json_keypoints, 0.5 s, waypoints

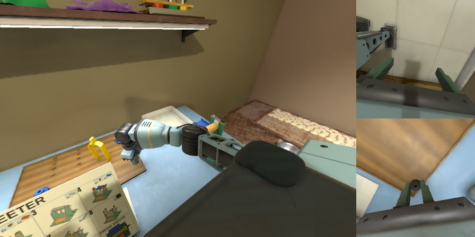R 559 -78 872, 1 0 -100, 75 -67 1, 25. L 14 324 417, -1 0 -100, 2 100 0, 110. Base. Camera 101 -49 1446, 67 -46 -59, -57 -82 0
{"right": {"points": [557.6, -77.5, 992.5, 541.7, -62.8, 872.3, 575.5, -92.9, 872.7]}, "left": {"points": [15.0, 324.5, 537.0, 15.1, 388.9, 416.7, 12.8, 258.9, 417.4]}, "base": [0.0, 0.0, 0.000]}

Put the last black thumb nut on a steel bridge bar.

{"right": {"points": [558.3, -245.4, 1070.6, 540.8, -238.6, 950.7, 575.1, -253.5, 950.6]}, "left": {"points": [14.9, 324.0, 537.1, 14.9, 388.5, 416.8, 12.7, 258.5, 417.4]}}
